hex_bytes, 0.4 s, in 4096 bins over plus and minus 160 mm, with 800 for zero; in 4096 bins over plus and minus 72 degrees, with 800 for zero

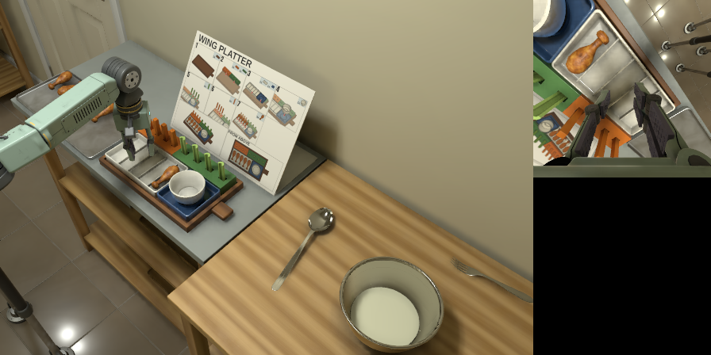R -337 955 981, 1 100 0, -99 1 -12, 38. Base. Camera 1035, 0 74 68, 100 0 0

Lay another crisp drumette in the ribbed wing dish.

45AA02813800802359AE4800800800
